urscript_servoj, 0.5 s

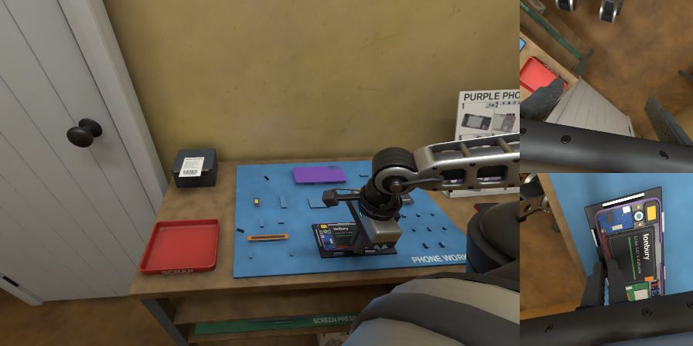R joints 64 108 -93 138 -107 66 -24, 212 -382 46, 0 0 -100, 85 -53 0, 7. L joints 115 47 -80 124 -59 102 -97, 300 150 305, 0 0 -100, 0 100 0, 110. Torso joints 413. Base. Head -35 39. Camera 110 -49 477, 63 -44 -64, -57 -82 0
servoj([1.1186, 1.8784, -1.6250, 2.4149, -1.8597, 1.1522, -0.4174]) # right
rq_move(239) # right
servoj([2.0058, 0.8119, -1.3982, 2.1674, -1.0374, 1.7874, -1.6996]) # left
rq_move(0) # left
set_torso([0.413])
set_base([0.000, 0.000, 0.0000])
set_head([-0.6109, 0.6894])

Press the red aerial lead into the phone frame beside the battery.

servoj([1.1160, 1.8825, -1.6269, 2.4240, -1.8654, 1.1507, -0.4098]) # right
rq_move(246) # right
set_head([-0.6089, 0.6892])
